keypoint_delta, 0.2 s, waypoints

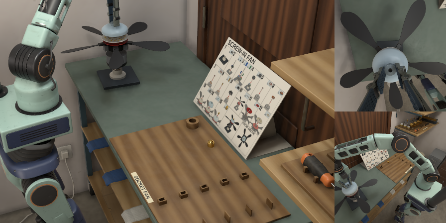R -227 839 1993, 0 100 0, 52 0 -85, 29. Base. Camera 1122, 0 54 84, 100 1 0

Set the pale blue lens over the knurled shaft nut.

R500511500515499476485499525 B500500500
